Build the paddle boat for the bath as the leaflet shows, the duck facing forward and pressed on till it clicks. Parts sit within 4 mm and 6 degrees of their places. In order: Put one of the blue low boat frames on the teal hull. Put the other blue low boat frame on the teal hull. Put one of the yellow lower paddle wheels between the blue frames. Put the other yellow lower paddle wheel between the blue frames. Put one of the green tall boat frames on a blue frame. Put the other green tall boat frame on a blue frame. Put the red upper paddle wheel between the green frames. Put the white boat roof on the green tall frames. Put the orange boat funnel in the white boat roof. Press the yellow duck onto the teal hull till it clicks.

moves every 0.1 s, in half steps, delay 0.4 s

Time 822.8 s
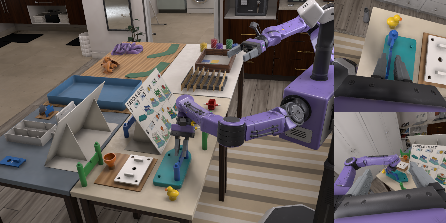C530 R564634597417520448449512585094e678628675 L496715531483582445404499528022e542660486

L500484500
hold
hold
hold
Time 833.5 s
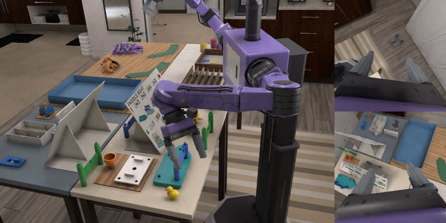C530 R460601687441579485476500597080e546621713 L509659445530582452416499446080e574613452

L495500504 B521500498
B537500498
B547500498
B550500498
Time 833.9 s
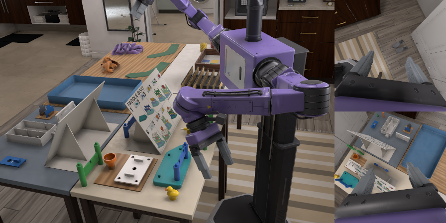C530 R449600671443579478465500594080e532621707 L526659437536582456423499437080e589613451

L493506496 B544500499
B532500499
B515500499
hold
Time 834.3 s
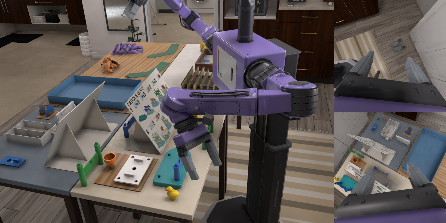C530 R437600669442579478465500594080e519621704 L513659434535582455423499437080e575612448

hold
hold
R494504499
R490506497500500500500
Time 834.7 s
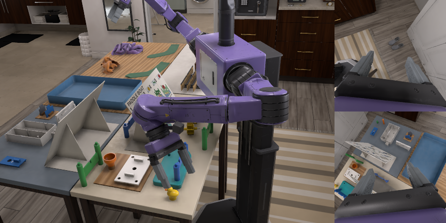C530 R421601665443579479465500594080e506621701 L496660430536582456422500437080e561612444

hold
hold
hold
hold
